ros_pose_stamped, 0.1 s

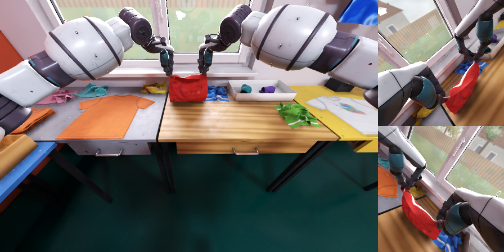R 944 -76 998, 19 8 -98, 91 36 21, 0, tips 23 51 152, 30 69 155, 6 65 153. L 945 103 992, 19 -7 -98, -91 36 -20, 0, tips 15 -50 152, 26 -61 154, 6 -62 153. Base. Head 0 42. Camera 265 0 1221, 74 0 -67, 0 -100 0
right_pose: {position: {x: 0.9440, y: -0.0756, z: 0.9979}, orientation: {x: 0.557, y: 0.824, z: 0.087, w: 0.055}}
right_gripper: {position: 0.0000}
right_thumb: {thumb_x: 0.0226, thumb_y: 0.0506, thumb_z: 0.1518}
right_index: {index_x: 0.0301, index_y: 0.0687, index_z: 0.1546}
right_middle: {middle_x: 0.0061, middle_y: 0.0651, middle_z: 0.1529}
left_pose: {position: {x: 0.9446, y: 0.1033, z: 0.9916}, orientation: {x: -0.559, y: 0.823, z: -0.083, w: 0.059}}
left_gripper: {position: 0.0000}
left_thumb: {thumb_x: 0.0151, thumb_y: -0.0500, thumb_z: 0.1523}
left_index: {index_x: 0.0263, index_y: -0.0610, index_z: 0.1541}
left_middle: {middle_x: 0.0064, middle_y: -0.0615, middle_z: 0.1530}
base: {forward: 0.0000, left: 0.0000, turn_left: 0.000}
head: {pan: 0.001, tilt: 0.732}

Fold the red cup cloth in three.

right_pose: {position: {x: 0.9400, y: -0.0775, z: 1.0029}, orientation: {x: 0.557, y: 0.824, z: 0.089, w: 0.054}}
right_thumb: {thumb_x: 0.0227, thumb_y: 0.0628, thumb_z: 0.1475}
right_index: {index_x: 0.0294, index_y: 0.0571, index_z: 0.1502}
right_middle: {middle_x: 0.0058, middle_y: 0.0639, middle_z: 0.1518}
left_pose: {position: {x: 0.9406, y: 0.1032, z: 0.9966}, orientation: {x: -0.558, y: 0.823, z: -0.086, w: 0.058}}
left_thumb: {thumb_x: 0.0243, thumb_y: -0.0733, thumb_z: 0.1434}
left_index: {index_x: 0.0288, index_y: -0.0451, index_z: 0.1477}
left_middle: {middle_x: 0.0069, middle_y: -0.0563, middle_z: 0.1509}
base: {forward: -0.0001, left: 0.0001, turn_left: 0.000}
